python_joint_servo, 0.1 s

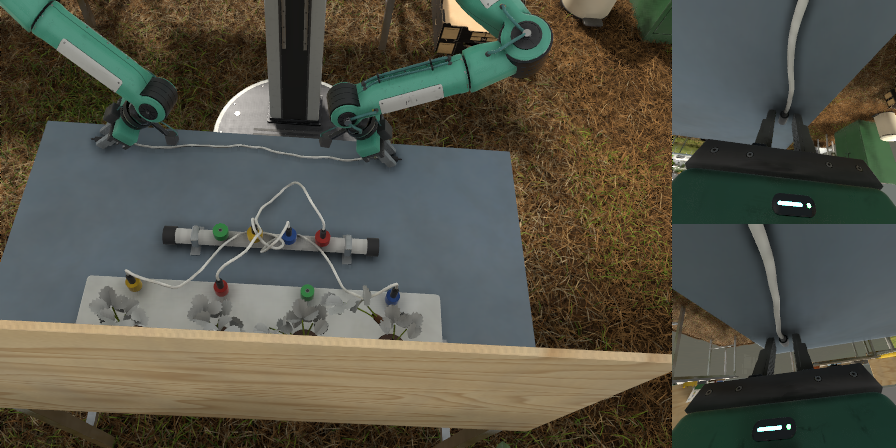R joints 95 48 -130 115 -117 99 -16, 475 -402 16, -1 -71 -71, 100 -1 0, 25. L joints 81 37 -108 114 67 -107 170, 477 256 16, 0 58 -82, -100 0 0, 25. Torso joints 653. Base. Camera 1253 77 1122, -47 5 -88, -3 100 7
right.servo_j([1.657, 0.829, -2.261, 2.004, -2.048, 1.734, -0.279])
right.gripper.move(0.025)
left.servo_j([1.417, 0.654, -1.881, 1.990, 1.175, -1.861, 2.971])
left.gripper.move(0.025)
torso.move(0.653)
base.move(0.000, 0.000, 0.000)

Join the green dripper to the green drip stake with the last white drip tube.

right.servo_j([1.657, 0.829, -2.261, 2.003, -2.046, 1.735, -0.281])
right.gripper.move(0.000)
left.servo_j([1.416, 0.657, -1.882, 1.993, 1.168, -1.857, 2.974])
left.gripper.move(0.000)
base.move(0.000, 0.000, -0.001)
